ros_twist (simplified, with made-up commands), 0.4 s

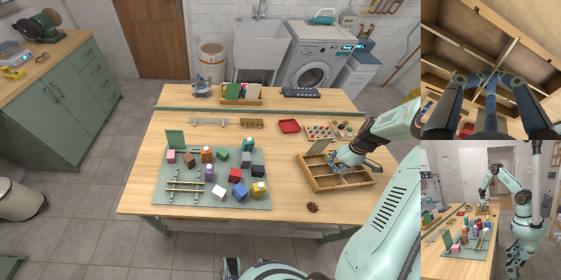R 428 -318 35, 1 -6 -100, -18 98 -6, 0, tips 0 -11 146, 5 4 145, -6 4 145. Base. Camera 46 214 683, 62 3 -78, 5 -100 0

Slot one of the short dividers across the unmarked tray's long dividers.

twist: {linear: {x: 0.000, y: 0.000, z: 0.005}, angular: {x: 0.00, y: 0.00, z: 0.00}}
gripper: {position: 0.009}
thumb: {thumb_x: 0.000, thumb_y: -0.037, thumb_z: 0.015}
index: {index_x: 0.039, index_y: 0.026, index_z: 0.023}
middle: {middle_x: -0.037, middle_y: 0.023, middle_z: 0.021}
cmd_vel: {linear: {x: 0.000, y: 0.000}, angular: {z: 0.000}}
